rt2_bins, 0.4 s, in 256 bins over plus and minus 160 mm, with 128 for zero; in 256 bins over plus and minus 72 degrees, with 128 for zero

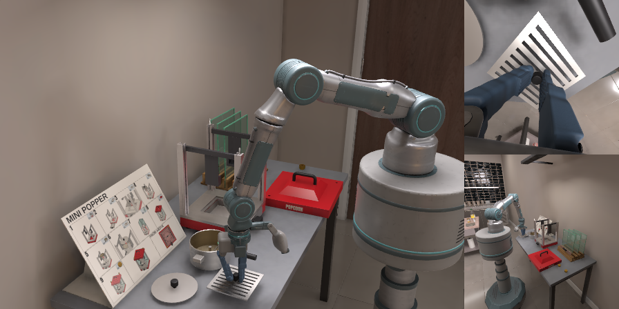R 329 469 54, 0 0 -100, -70 -71 0, 16. Base. Camera -417 1404 959, 59 -71 -39, -77 -64 0

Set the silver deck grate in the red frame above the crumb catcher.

0 115 107 162 128 128 131 254 128 128 128
